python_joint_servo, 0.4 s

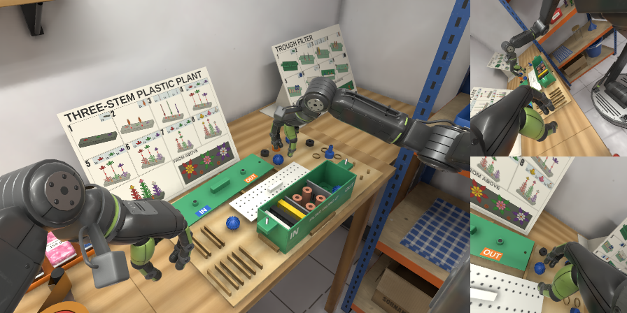R joints 44 42 -36 90 35 -81 37, 575 -315 80, -8 1 -100, 98 -21 -8, 38, tips 15 20 125, 24 73 126, 6 74 125, -10 40 66, -21 39 59. L joints 87 64 -82 114 116 -68 -44, 389 183 201, -1 0 -100, -1 100 0, 20, tips 15 -30 124, 24 -64 126, 6 -65 126, -10 -40 66, -21 -39 60. Torso joints 458. Base. Camera 110 300 614, 59 -54 -60, -67 -74 0
right.servo_j([0.770, 0.729, -0.622, 1.567, 0.619, -1.411, 0.649])
right.gripper.move(0.038)
right.move_thumb(0.015, 0.020, 0.125)
right.move_index(0.024, 0.073, 0.126)
right.move_middle(0.006, 0.074, 0.125)
right.move_ring(-0.010, 0.040, 0.066)
right.move_little(-0.021, 0.039, 0.059)
left.servo_j([1.511, 1.121, -1.425, 1.982, 2.023, -1.180, -0.771])
left.gripper.move(0.020)
left.move_thumb(0.015, -0.030, 0.124)
left.move_index(0.024, -0.064, 0.126)
left.move_middle(0.006, -0.065, 0.126)
left.move_ring(-0.010, -0.040, 0.066)
left.move_little(-0.021, -0.039, 0.060)
torso.move(0.458)
base.move(0.000, 0.000, 0.000)

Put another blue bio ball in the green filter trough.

right.servo_j([0.761, 0.672, -0.637, 1.523, 0.469, -1.375, 0.786])
right.gripper.move(0.039)
right.move_index(0.024, 0.072, 0.125)
right.move_ring(-0.010, 0.040, 0.065)
right.move_little(-0.022, 0.039, 0.059)
left.servo_j([1.511, 1.122, -1.425, 1.984, 2.023, -1.179, -0.770])
left.move_thumb(0.015, -0.029, 0.124)
left.move_index(0.024, -0.063, 0.126)
